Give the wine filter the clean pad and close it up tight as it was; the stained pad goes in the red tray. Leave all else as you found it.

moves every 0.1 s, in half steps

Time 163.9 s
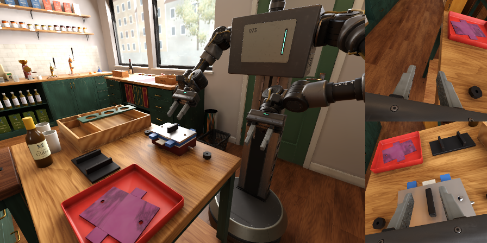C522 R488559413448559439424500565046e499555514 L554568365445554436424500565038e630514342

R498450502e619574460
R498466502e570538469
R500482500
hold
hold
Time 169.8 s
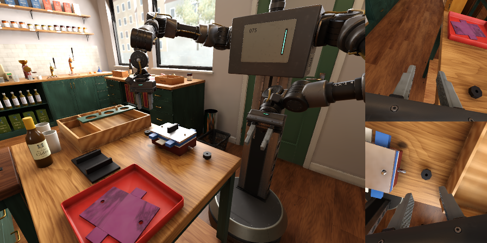C522 R454560439500600500402500519046e465465493 L554568365445554436424500565038e630514342

R498582498
R500586500
R500582500
R502570500
R500552500
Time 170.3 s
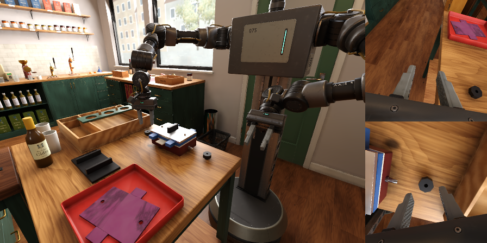C522 R453580439500600500402500519046e465478490 L554568365446554436424500565038e630514342

R502530500
R500512500
hold
hold
R500518500
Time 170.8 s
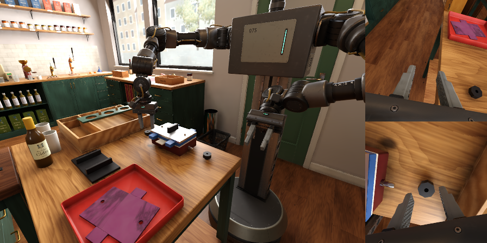C522 R454584439500600500402500519046e465481489 L554568365445554436424500565038e630514342

R500536500
R500546502
R500540500
R500524500
hold
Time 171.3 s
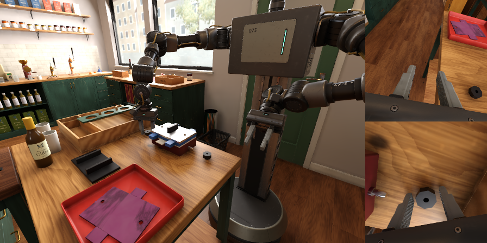C522 R453592439500600500402500519046e466486487 L554568365446554436424500565038e630514342

R502500500
hold
hold
R500500500498500500460
R500500500498500500460
